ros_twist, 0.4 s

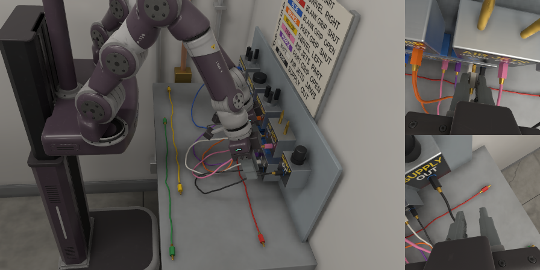R 459 -340 211, 39 -24 -89, -37 -93 9, 24. L 524 -152 180, 48 0 -88, -1 -100 0, 15. Base. Camera 175 -955 888, 16 74 -65, 99 -13 9

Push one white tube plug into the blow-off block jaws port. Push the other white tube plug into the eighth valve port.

right_twist: {linear: {x: 0.000, y: 0.000, z: 0.000}, angular: {x: 0.00, y: 0.00, z: 0.00}}
right_gripper: {position: 0.024}
left_twist: {linear: {x: 0.006, y: 0.006, z: -0.002}, angular: {x: 0.00, y: 0.00, z: 0.00}}
left_gripper: {position: 0.000}
cmd_vel: {linear: {x: 0.000, y: 0.000}, angular: {z: 0.000}}
